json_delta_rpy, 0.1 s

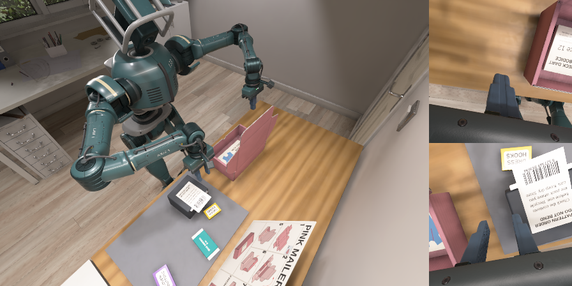R 452 -183 945, 15 -3 -99, -17 -98 0, 34. L 442 256 974, 16 -1 -99, -16 -99 -1, 0. Base. Camera 729 -502 1621, -37 54 -76, 83 56 -1

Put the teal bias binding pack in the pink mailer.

{"right": {"position": {"x": 8.6, "y": -22.2, "z": -0.1}, "rotation": {"roll": 0.2, "pitch": 0.0, "yaw": -0.3}, "grip": 0.63}, "left": {"position": {"x": 0.3, "y": 0.4, "z": 0.4}}}
